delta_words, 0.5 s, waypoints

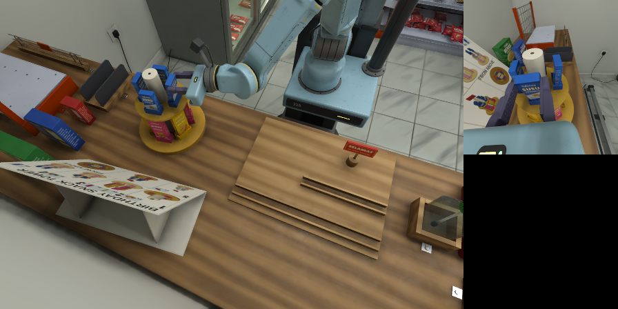R -183 519 529, -96 14 24, 23 -8 97, 38. Base. Camera 1604, -6 87 48, 100 7 0

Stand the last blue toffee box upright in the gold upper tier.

R left 8 down 14 away 6 tipnear 5 tipright 7 close 9 B500500500
